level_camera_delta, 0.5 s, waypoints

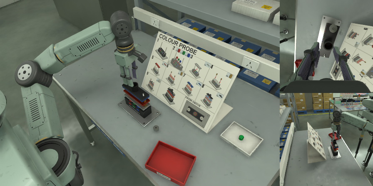R -105 609 678, 1 100 0, 55 0 83, 38. Base. Camera 820, -8 72 69, 99 11 0

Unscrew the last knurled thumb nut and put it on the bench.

R467550546500492500500 B500500500
